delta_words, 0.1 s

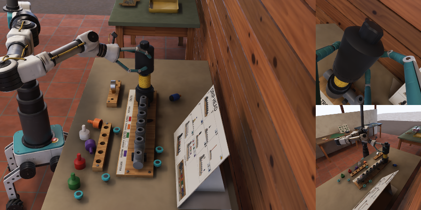R -39 772 1497, 88 36 30, 33 -1 -95, 82, tips 0 -79 200, 25 16 201, -30 15 201. Base. Camera 1024, 1 56 83, 100 -2 0

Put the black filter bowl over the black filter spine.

R right 1 down 27 tipnear 1 close 15t500532503i486478494m516475493 B500500500
